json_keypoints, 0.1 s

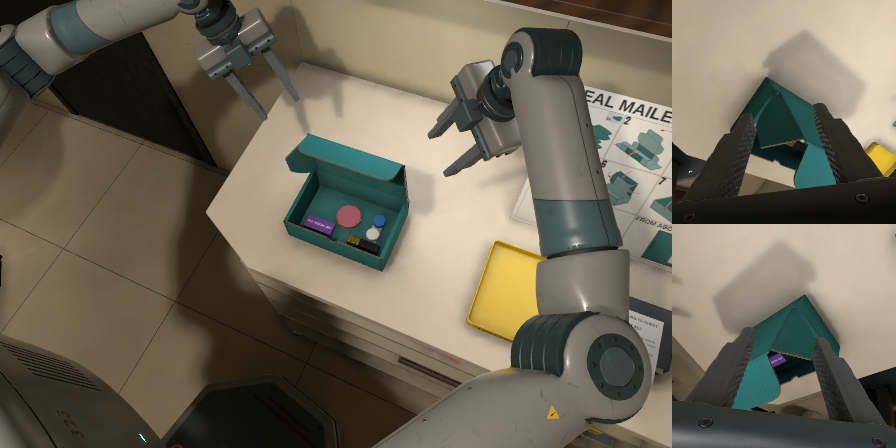R 725 -109 267, -3 35 -94, -53 -80 -28, 60. L 658 215 246, 12 -33 -94, 82 -50 28, 60. Base. Camera 282 -291 934, 31 33 -89, 61 -79 -9
{"right": {"points": [728.4, -150.9, 379.8, 745.9, -77.4, 278.4, 703.4, -141.4, 256.2]}, "left": {"points": [643.7, 254.1, 358.8, 690.7, 194.8, 257.4, 624.6, 234.6, 235.3]}, "base": [0.0, 0.0, 0.000]}

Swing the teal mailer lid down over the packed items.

{"right": {"points": [719.8, -142.3, 361.2, 737.2, -68.8, 259.8, 694.8, -132.8, 237.6]}, "left": {"points": [637.6, 237.7, 348.2, 685.0, 178.6, 246.8, 619.0, 218.4, 224.5]}, "base": [0.3, 0.1, 0.000]}
